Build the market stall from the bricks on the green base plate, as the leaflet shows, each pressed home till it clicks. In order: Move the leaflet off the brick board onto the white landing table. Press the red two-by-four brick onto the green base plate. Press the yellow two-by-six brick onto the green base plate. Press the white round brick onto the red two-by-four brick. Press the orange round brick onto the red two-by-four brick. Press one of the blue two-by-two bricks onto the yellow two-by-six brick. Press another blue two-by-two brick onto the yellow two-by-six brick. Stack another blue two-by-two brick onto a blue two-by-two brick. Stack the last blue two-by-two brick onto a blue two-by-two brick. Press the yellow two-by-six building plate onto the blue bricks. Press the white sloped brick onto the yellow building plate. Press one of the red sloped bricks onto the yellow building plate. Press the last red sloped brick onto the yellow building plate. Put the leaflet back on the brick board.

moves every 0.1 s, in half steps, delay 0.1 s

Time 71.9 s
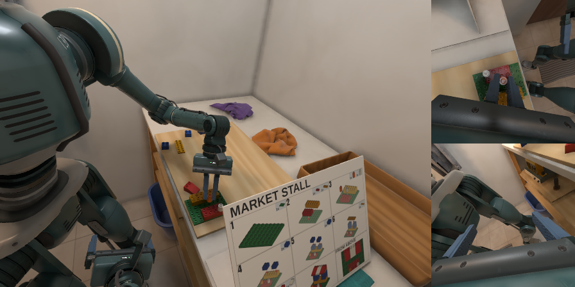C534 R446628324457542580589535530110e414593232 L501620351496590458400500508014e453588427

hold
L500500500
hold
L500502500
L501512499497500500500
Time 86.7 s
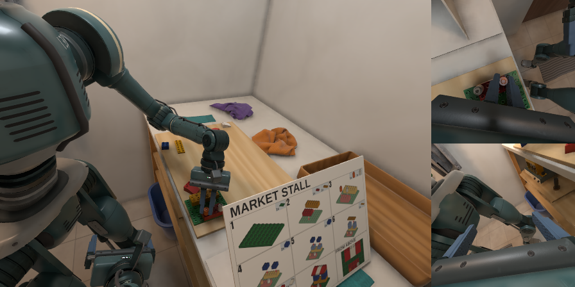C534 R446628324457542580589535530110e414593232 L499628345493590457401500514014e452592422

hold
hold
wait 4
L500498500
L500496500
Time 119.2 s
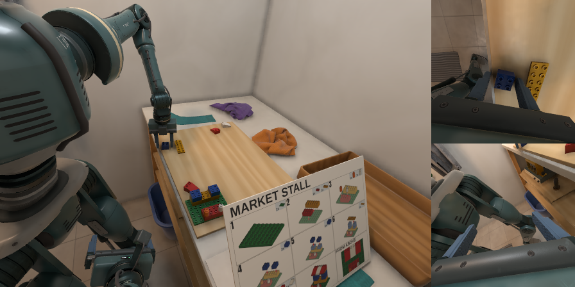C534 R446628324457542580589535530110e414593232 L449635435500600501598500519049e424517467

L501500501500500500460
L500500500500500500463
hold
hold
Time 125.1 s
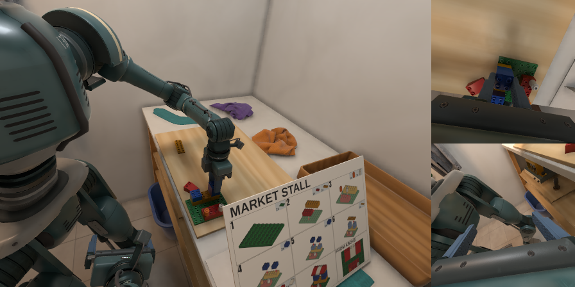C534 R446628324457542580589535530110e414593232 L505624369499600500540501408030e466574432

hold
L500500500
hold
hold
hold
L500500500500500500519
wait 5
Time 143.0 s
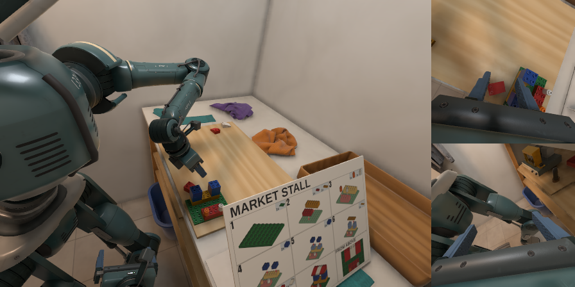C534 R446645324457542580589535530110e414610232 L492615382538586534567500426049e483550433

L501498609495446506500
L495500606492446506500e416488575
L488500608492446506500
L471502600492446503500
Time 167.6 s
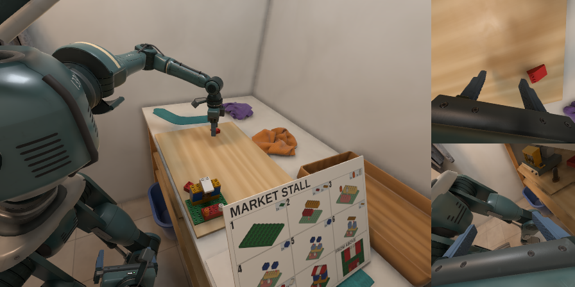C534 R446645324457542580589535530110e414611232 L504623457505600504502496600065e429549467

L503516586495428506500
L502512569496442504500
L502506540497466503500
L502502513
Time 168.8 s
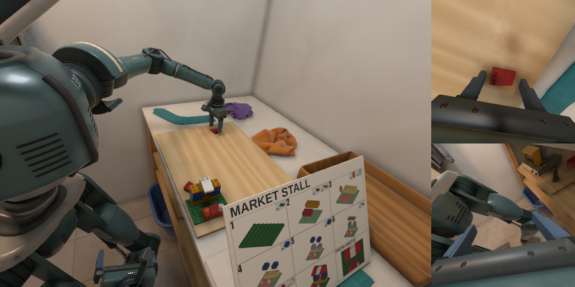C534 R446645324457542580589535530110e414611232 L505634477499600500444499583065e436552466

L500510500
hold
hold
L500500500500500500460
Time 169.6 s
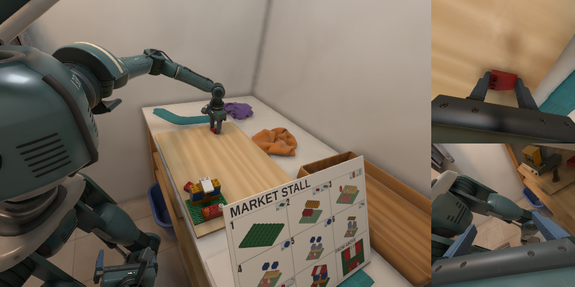C534 R446645324457542580589535530110e414611232 L505637477500600500444500583047e437552466

L500500500501500501490
L500500500500500500490
hold
hold
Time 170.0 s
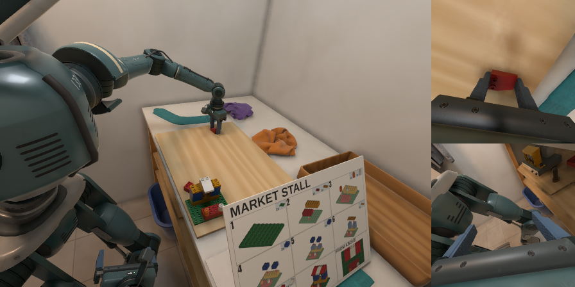C534 R446645324457542580589535530110e414611232 L505637477500600500444500583046e437552466

hold
hold
L498472496500504500500
L499448486500512500500
L501452452501542501500
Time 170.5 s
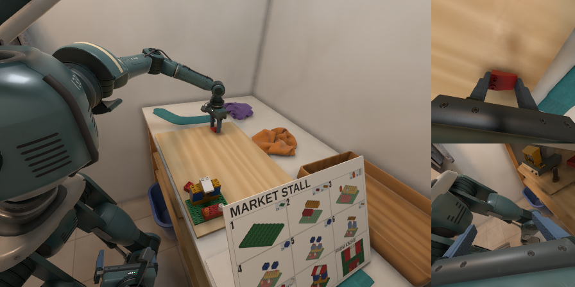C534 R446645324457542580589535530110e414611232 L505633476500600500447500584046e436552466

L502468418501572501500
L502480399501586501500
L501484398500588500500
L501484395500588500500
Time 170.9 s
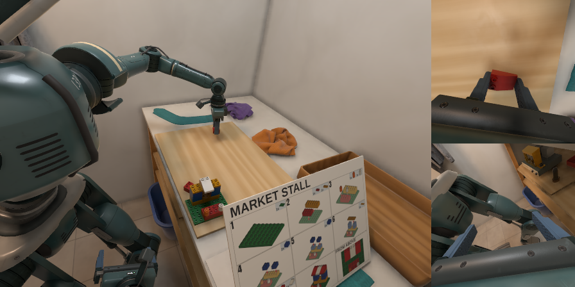C534 R446645324457542580589535530110e414611232 L505626459500600501498499600046e433550467

L502484394500590500500
L502486397500588500500
L502486397501588501500
L501484395501590501500e547502486
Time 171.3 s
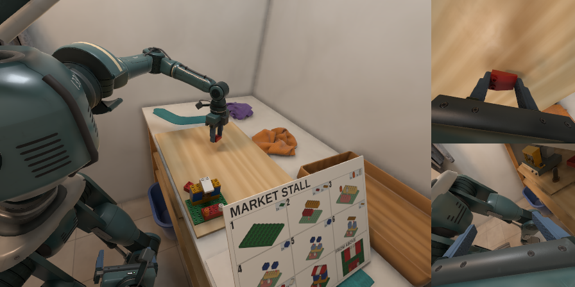C534 R446645324457542580589535530110e414611232 L505623436500600500561500579046e437551466

L502484397500590500500e552500482
L501484395500590500500e556506478
L501486395500588500500e558506475
L501486395500588500500
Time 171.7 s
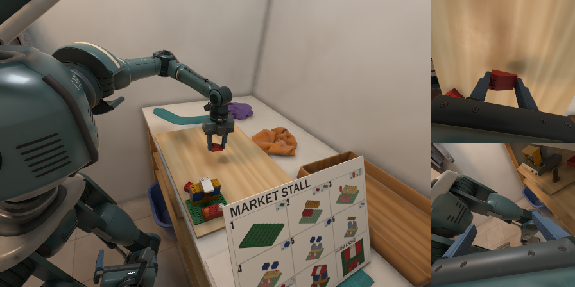C534 R446645324457542580589535530110e414611232 L506619413500600501598500522046e448552462

L501486395500590500500
L501486395500590500500
L502484397500590500500
L501484401500586500500e568496443
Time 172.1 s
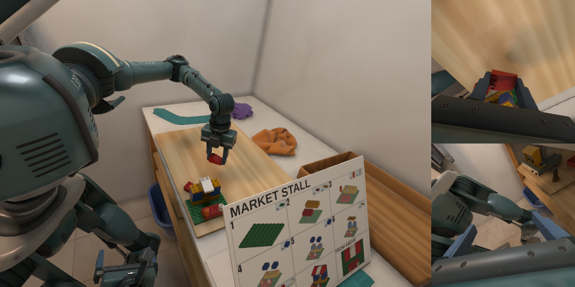C534 R446645324457542580589535530110e414611232 L506616390500600501589501455046e463554453

L500486405500582500500
L502488418499570499500
L500490435499556499500
L500494465500532500500
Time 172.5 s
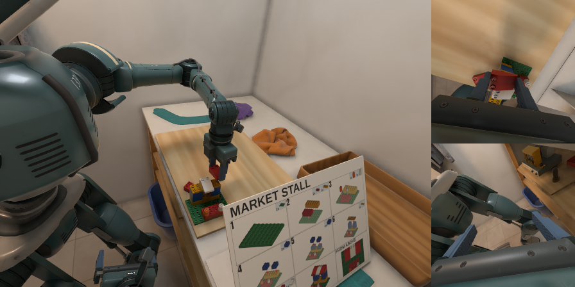C534 R446645324457542580589535530110e414611232 L506613371500600501550501413046e477553441

L499498489
hold
hold
L500514500
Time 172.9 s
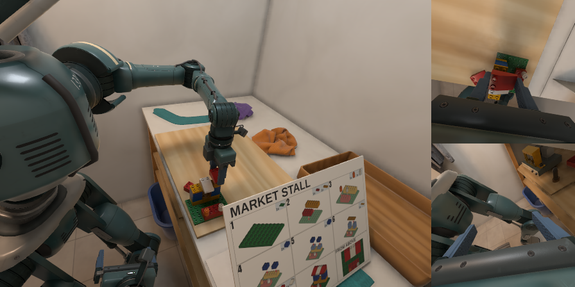C534 R446645324457542580589535530110e414611232 L506612368500600501542501409046e480553437

L500526500
L499526501
L499520501
L500512500
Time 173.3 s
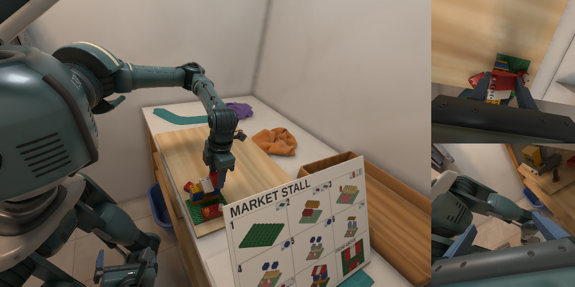C534 R446645324457542580589535530110e414611232 L506617368500600501542501409046e479555437

hold
L500500500
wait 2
L499500499
L497502497
L498504496
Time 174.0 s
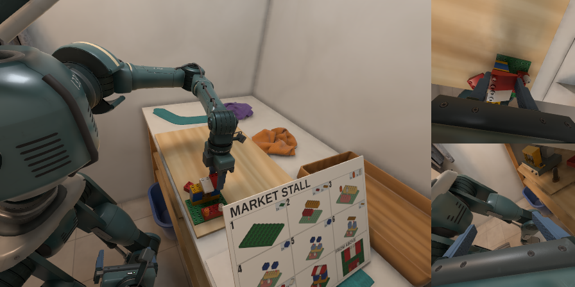C534 R446645324457542580589535530110e414611232 L506618368500600501542501409046e479556437

L498504496
L497502500
L496502504
L497502503
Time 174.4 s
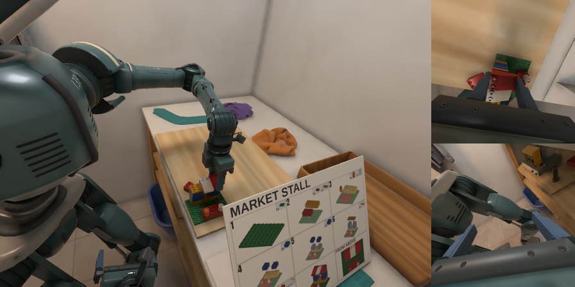C534 R446645324457542580589535530110e414611232 L506618367500600501542501409046e480556437

L500500500
L501506499
L501510499
L500514500
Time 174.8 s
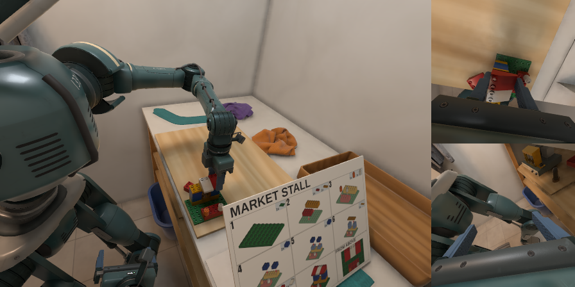C534 R446645324457542580589535530110e414611232 L505618367500600501542501409046e479556437

L500518500497500500500
L499520501
L499524501
L499528501
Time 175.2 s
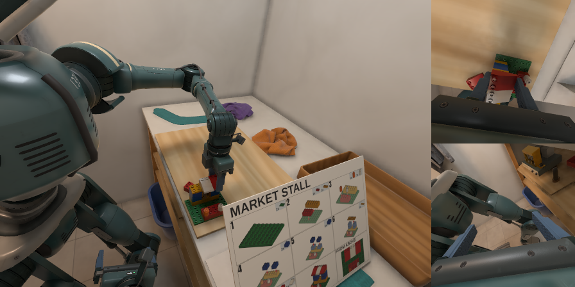C534 R446645324457542580589535530110e414610232 L505619367500600500542500409046e479557437

L499532501
L499536501
L501502501500500500500
hold
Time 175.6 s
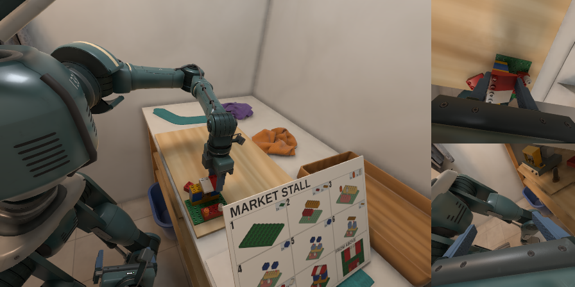C534 R446645324457542580589535530110e414610232 L505619367500600501542501409046e479557437

hold
hold
hold
hold
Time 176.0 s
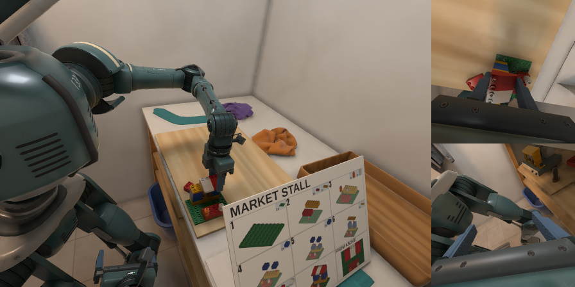C534 R446645324457542580589535530110e414611232 L506619367500600500542500409046e479557437

L500500500
hold
hold
hold
L500500500500500500513
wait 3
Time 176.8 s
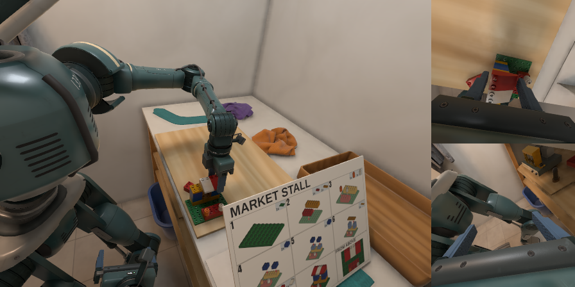C534 R446645324457542580589535530110e414611232 L506619367500600500542501409059e479557437

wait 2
L500494500
L497474500
L499452501
L503438503
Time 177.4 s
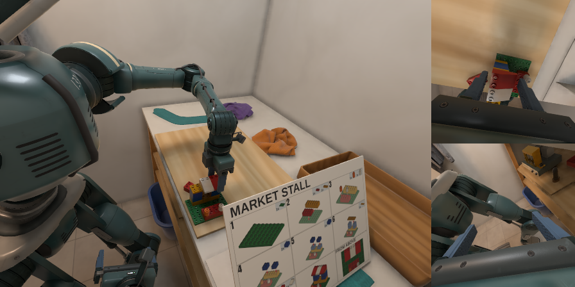C534 R446645324457542580589535530110e414611232 L506617367500600500542500409059e479556437

L506432503
L506440503499498501500
L506452503
L504476501500500500500
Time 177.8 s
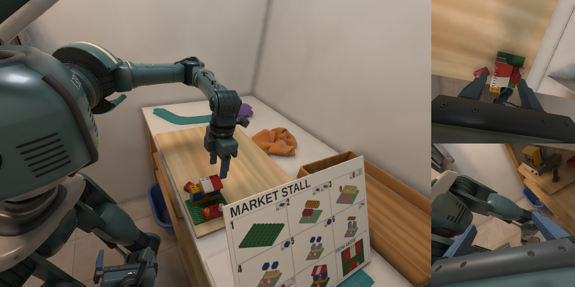C534 R446645324457542580589535530110e414611232 L507603368500600500543500410059e479551438

L501494501
hold
hold
L493488502500508497490
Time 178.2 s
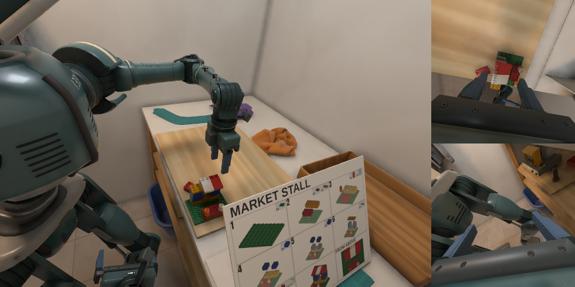C534 R446645324457542580589535530110e414611232 L507600368500600500543500410059e479549438

L483482506500518497500
L471504511500534494500
L461532516500548492500
L454546518501554490500e469514534
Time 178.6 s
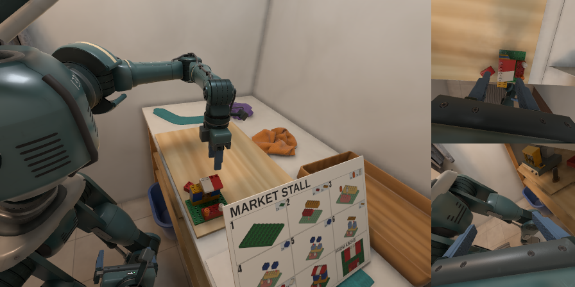C534 R446645324457542580589535530110e414611232 L502600370503600499524499403049e477549441

L454548518501554490500e468512533
L454546518500554492500
L454548518500554492500
L454546518500554492500
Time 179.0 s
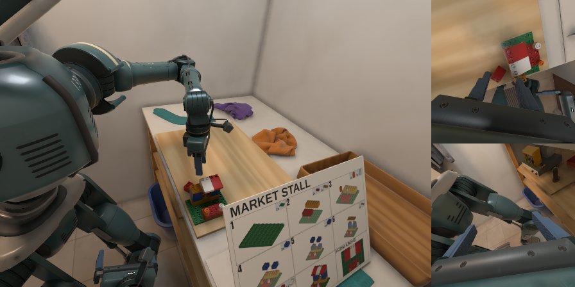C534 R446645324457542580589535530110e414611232 L492610374509600497482498402049e470552448

L458546516501548493500
L471554511501534496500
L485556505500516497500
L496536502500506497500
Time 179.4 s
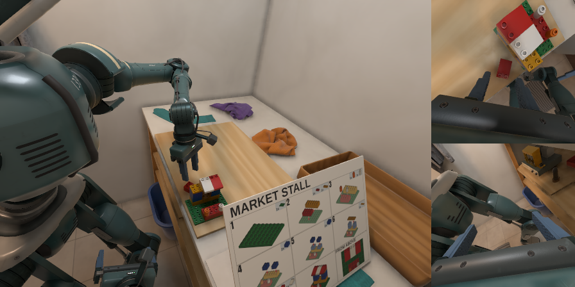C534 R446645324457542580589535530110e414611232 L484621377512599493453500412049e463557453

L500512500
hold
L500500500
L500504500
L501526499
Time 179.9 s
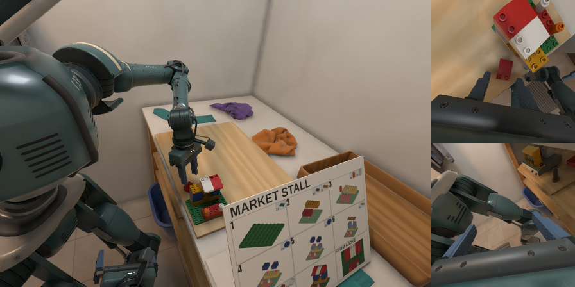C534 R446645324457542580589535530110e414611232 L484624377513599493452500412049e462559454

L501548496
L501548496
L500538497
L500522500500500500500
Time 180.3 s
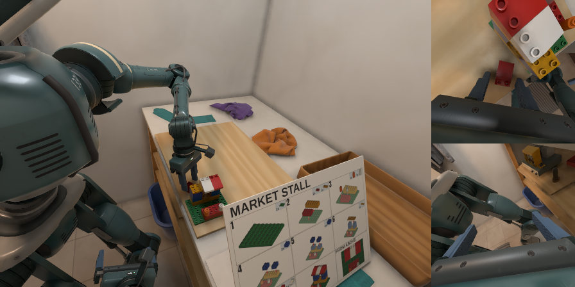C534 R446645324457542580589535530110e414611232 L484632376512599493452500412049e463562452

hold
hold
hold
L500500500500500500460
L500500500500500500460
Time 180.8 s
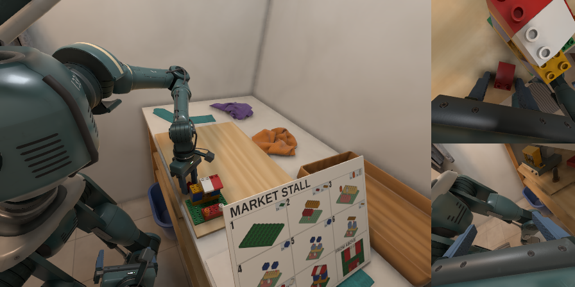C534 R446645324457542580589535530110e414611232 L484635376512599493452500412049e463563452

L500500500500500500460
L500500500500500500462
hold
hold
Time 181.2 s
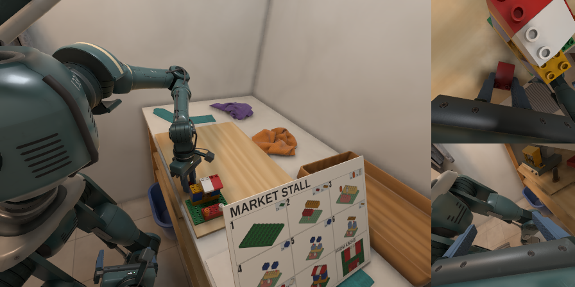C534 R446645324457542580589535530110e414611232 L484635376512599493452500412031e463563452

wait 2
L502482507500502500500
L502468518500504500500
L502476540500508500500
L503492559500512500500
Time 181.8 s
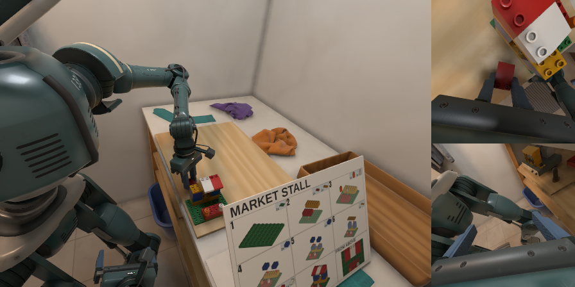C534 R446645324457542580589535530110e414611232 L484632378512599493451500413030e461561454

L506498568500514500500
L505502566500514500500
L506506559500512500500
L504514549503510500500
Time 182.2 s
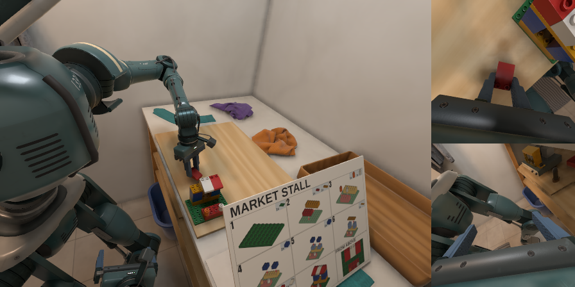C534 R446645324457542580589535530110e414611232 L485631392511599491442499418030e448556462

L501520528
L499524510500502500500
hold
L501504499
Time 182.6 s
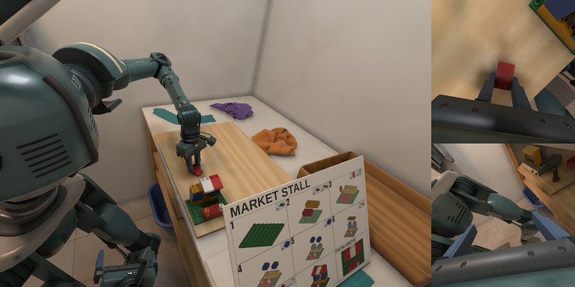C534 R446645324457542580589535530110e414611232 L486635399511599491439500421030e443555464

hold
L500500500
L500500500500500500535
hold
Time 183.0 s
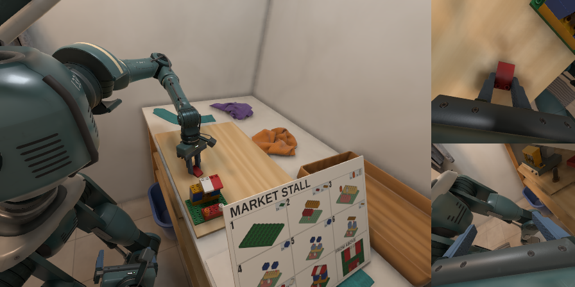C534 R446645324457542580589535530110e414611232 L486635398511599491438500421030e443555464

hold
hold
hold
hold
